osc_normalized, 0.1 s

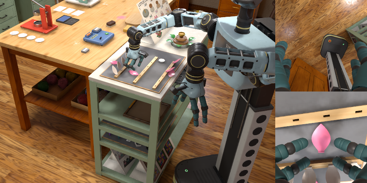R 437 -402 906, 0 0 -100, 73 68 0, 37, tips 19 -27 111, 19 27 111, -19 27 111, -19 -26 111. L 431 349 1190, 0 0 -100, 24 -97 0, 112, tips 19 66 131, 19 -66 131, -19 -66 131, -19 66 131. Base. Camera 855 1163 1918, -22 -78 -59, -97 25 3

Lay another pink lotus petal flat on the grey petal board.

[0.001, 0.002, -0.045, 0.000, 0.000, 0.000, 0.33, 0.000, 0.000, 0.000, 0.000, 0.000, 0.000, 0.000, 0.000, 0.000, 0.000, 0.000, 0.000, 0.000, 0.000, 0.000, 0.000, 0.000, 0.000, -1.00, 0.000, 0.000, 0.000, 0.000, 0.000, 0.000, 0.000, 0.000, 0.000, 0.000, 0.000, 0.000, 0.000, 0.000, 0.000]
